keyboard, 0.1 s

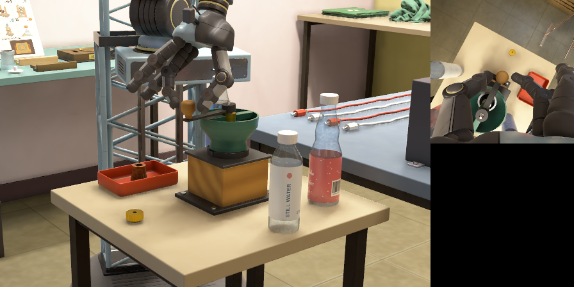R -46 286 1311, -23 89 -40, -89 -2 46, 39, tips 0 -32 176, 30 112 167, 0 30 178, -30 115 165. Camera 1318, 0 27 96, 100 -1 0

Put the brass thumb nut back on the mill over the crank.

> index 0 0 -1 ring 0 2 -1
